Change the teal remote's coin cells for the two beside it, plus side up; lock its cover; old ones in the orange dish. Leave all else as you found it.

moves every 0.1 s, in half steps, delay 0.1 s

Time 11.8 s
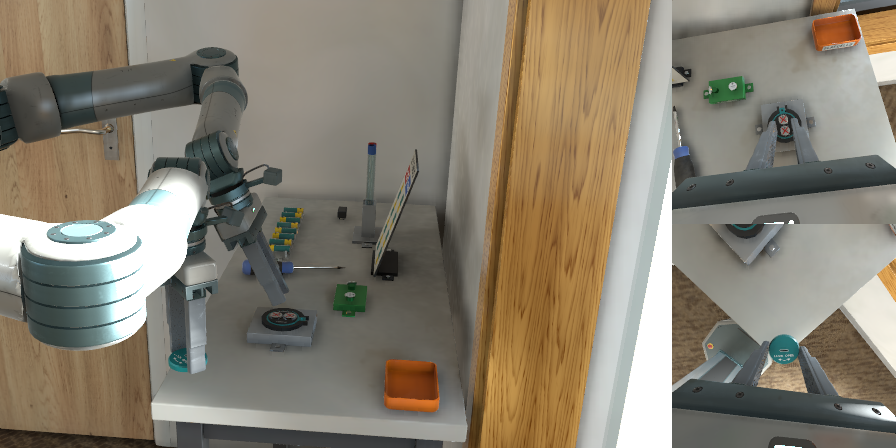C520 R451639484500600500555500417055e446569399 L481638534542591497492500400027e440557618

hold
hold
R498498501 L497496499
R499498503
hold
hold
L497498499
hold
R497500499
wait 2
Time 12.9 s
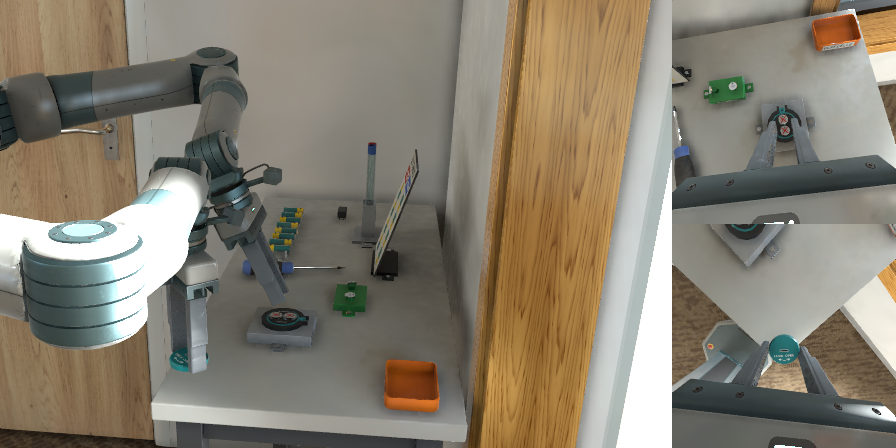C520 R451639484500600500555500417055e446569400 L481638534542591497492500400027e440557618

R497498499
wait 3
L497510499
L497522499
L498532501
L498534501
L498530501
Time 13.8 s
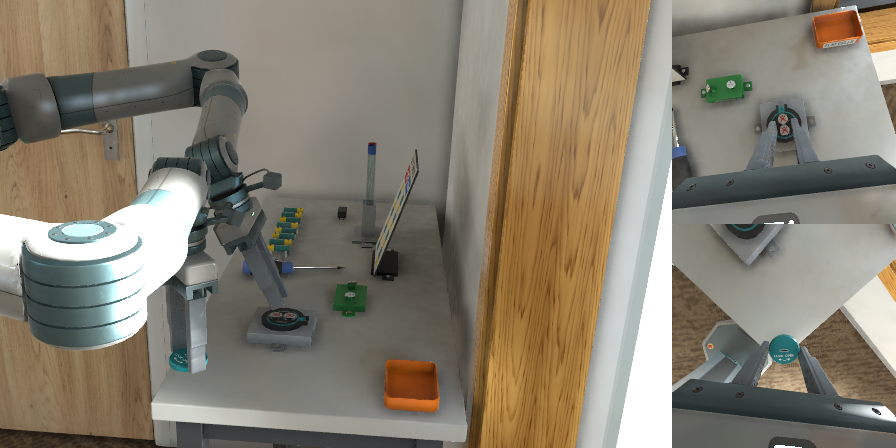C520 R451639484500600500555500417055e446569400 L481640534542591497492500400027e440559617

L496526501e504514495
L497516499
hold
hold
hold
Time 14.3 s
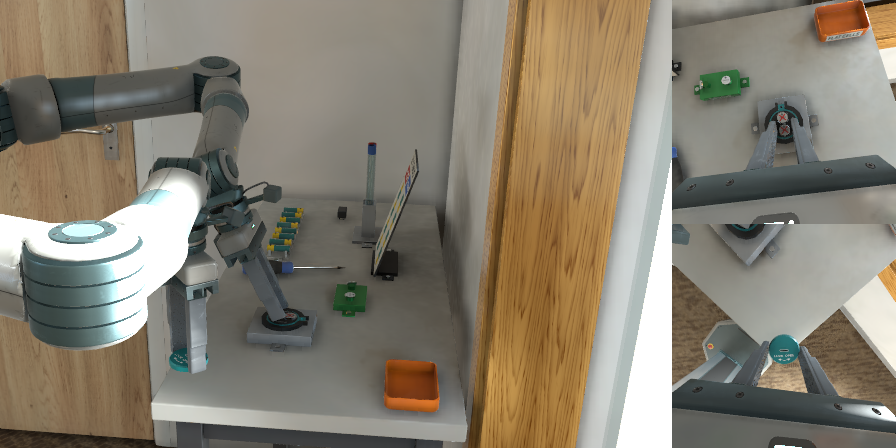C520 R451639484500600500555500417055e446569400 L481645534542591497492500400027e440561617

hold
L498498501500500500494
hold
hold
L497498499500500500494
hold
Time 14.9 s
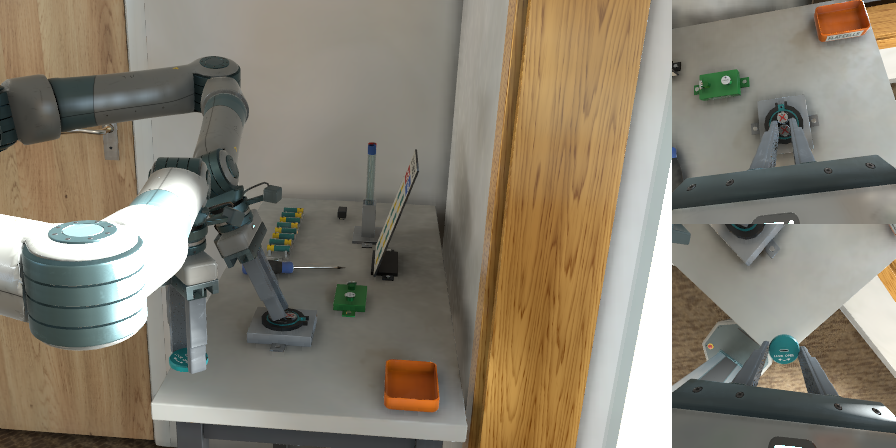C520 R451639484500600500555500417055e446569400 L481645534542591497492500400021e440561617

hold
hold
L497498499500500500494
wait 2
L500476500
L506456494
L531448475
L561456450
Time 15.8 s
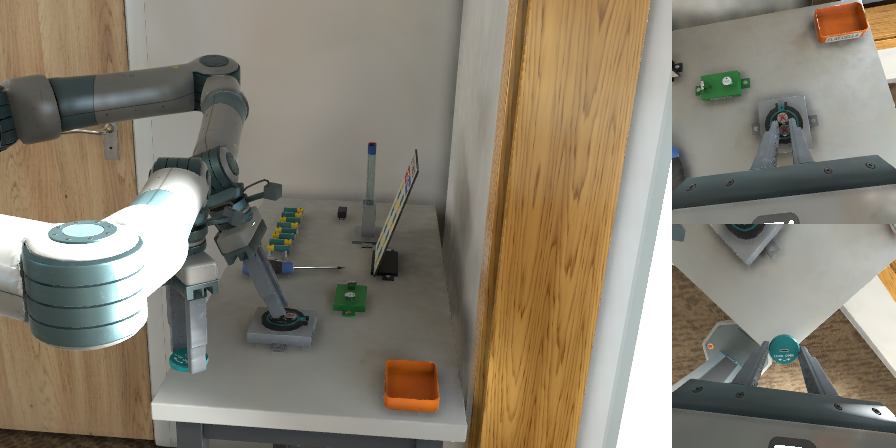C520 R451639484500600500555500417055e446569400 L481643534542591497492500400019e440560617

L591474428e540488419
L609486414501500497500
L619494407
L619496405
L619498405
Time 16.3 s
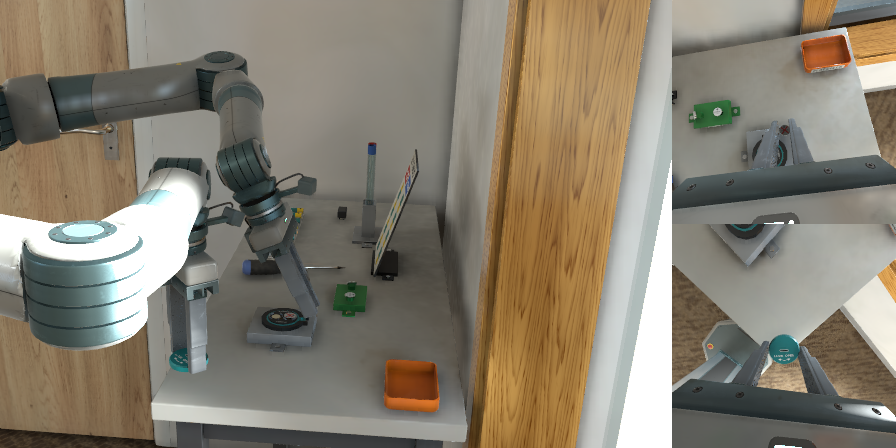C520 R451639484500600500555500417055e446569400 L497638521541591497492500400019e447557603

L619498405499500498500e536524373
L620500406e530522368
L620498406
L620500406
L614506411
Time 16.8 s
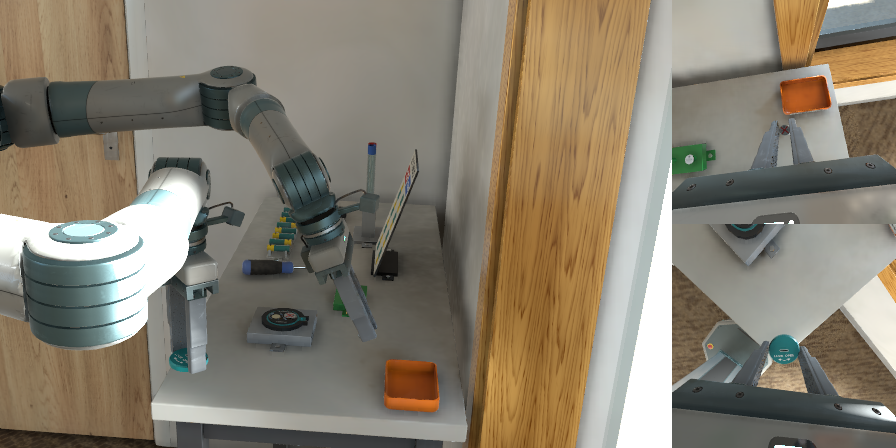C520 R451639484500600500555500417055e446569400 L521638503541591497493500400019e453561578

L589518432
L558530454
L531528477
hold
hold
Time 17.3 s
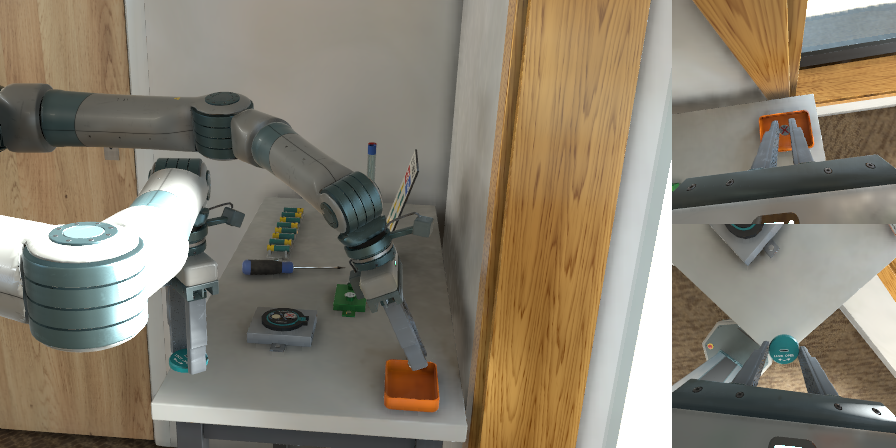C520 R451639484500600500555500417055e446569400 L537641489541591497492500400019e454568556

hold
hold
L498510501
L501524502
L502534503
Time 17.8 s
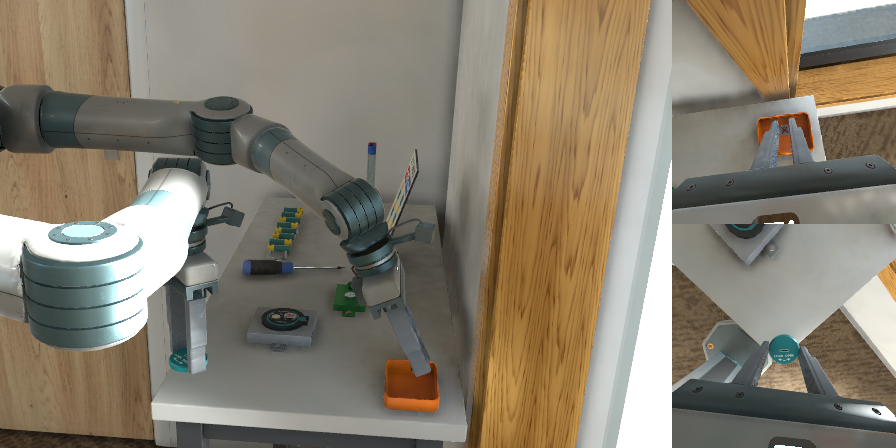C520 R451639484500600500555500417055e446569400 L538643489542591497492500400019e454569555

L502538503
L501534504
L498528504
L497518502
hold
